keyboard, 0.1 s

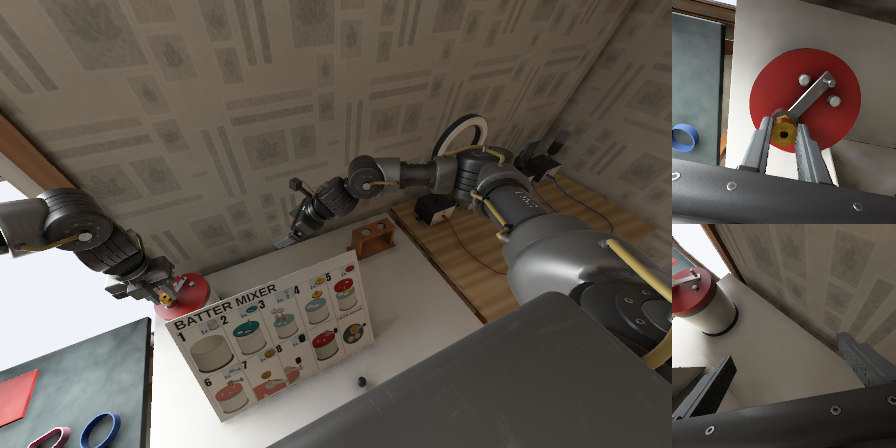R -141 518 458, -71 69 14, 20 0 98, 110. L -427 566 271, 0 100 0, 92 0 40, 25. Base. Camera 741, 0 74 67, 100 0 0

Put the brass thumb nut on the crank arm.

L> f1 x25
